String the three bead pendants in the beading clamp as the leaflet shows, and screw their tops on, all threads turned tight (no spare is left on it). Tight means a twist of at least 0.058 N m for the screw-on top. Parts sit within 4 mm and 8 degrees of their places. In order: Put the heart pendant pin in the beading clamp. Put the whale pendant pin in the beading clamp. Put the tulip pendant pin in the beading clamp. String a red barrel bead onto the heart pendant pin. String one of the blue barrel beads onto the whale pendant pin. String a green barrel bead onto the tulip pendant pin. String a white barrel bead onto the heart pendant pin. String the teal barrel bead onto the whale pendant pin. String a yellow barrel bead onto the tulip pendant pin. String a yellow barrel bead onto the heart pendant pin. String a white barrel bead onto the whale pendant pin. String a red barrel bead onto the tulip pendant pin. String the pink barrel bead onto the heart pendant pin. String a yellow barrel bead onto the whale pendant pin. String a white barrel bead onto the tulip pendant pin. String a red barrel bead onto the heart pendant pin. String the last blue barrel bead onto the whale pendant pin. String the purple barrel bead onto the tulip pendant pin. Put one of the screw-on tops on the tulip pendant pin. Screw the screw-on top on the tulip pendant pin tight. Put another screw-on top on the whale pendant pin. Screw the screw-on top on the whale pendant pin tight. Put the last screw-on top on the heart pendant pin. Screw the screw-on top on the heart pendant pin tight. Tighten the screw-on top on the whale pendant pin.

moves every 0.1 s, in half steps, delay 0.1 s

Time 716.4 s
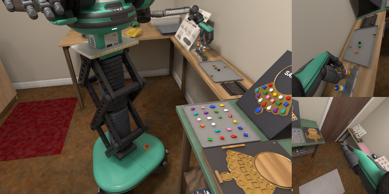C533 R444517354501600500570499428029t555604574i527643597m505653602r482645597l460623585e354499404 L597603567500600500416501555010t515467625i521441625m504444625r488446622l473444609e494555577

Lm500505500
Lt500492498i500502499m500500499r500499500l500501500
Lt501486496i500506498m500501498r500499500l500499500
Lt501481494i500509497m500501498l500499500
Lt502485495m500503498
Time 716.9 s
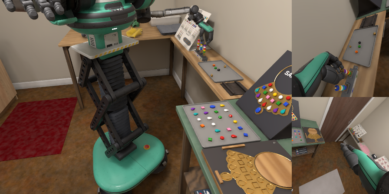C533 R444517354501600500570499428029t555604574i527643597m505653602r482645597l460623585e354499404 L597603567500600500416501555005t515464623i521441625m504447624r488448622l472446609e494555577

Li499511497
Li499512496r500501500
Lt501488496m501502500
Lt501487496i499513496l500501500
L498500501500508500500
L498500501500516500500
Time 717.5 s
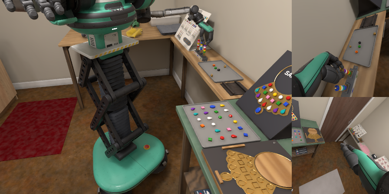C533 R444517354501600500570499428029t555604574i527643597m505653602r482645597l460623585e354499404 L597603567500600500417501555004t515463624i521440626m504449624r488449622l472447609e495555577

L500500503500524500500
L501500502500532500500
L501500502500536500500
L501500502500538500500t501486495i500514495r500501500
L501500502500538500500
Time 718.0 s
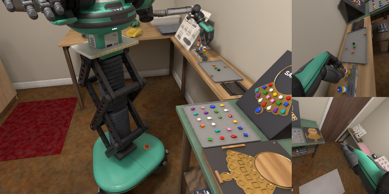C533 R444517354501600500570500428029t555604574i527643597m505653602r482645597l460623585e354499404 L597603567501600499435501576003t516463624i520440626m505450624r488449622l472447609e501554578

L500500500500536500500m500499500
L500500500501536502500e534482505
L500500500501536502500
L501500502500536500500
L503498500500536500500
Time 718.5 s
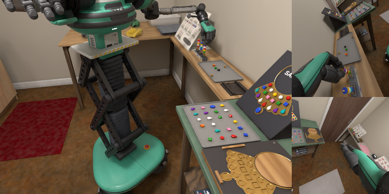C533 R444517354501600500570499428029t555604574i527643597m505653602r482645597l460623585e354499404 L597603567501600499464501593002t518462624i522440626m505450623r488450622l472447609e510550579

L502498499500538500500t497488496i498515494m500498502
L502498499500536500500
L500498500500528500500
L500498500500520500500
hold
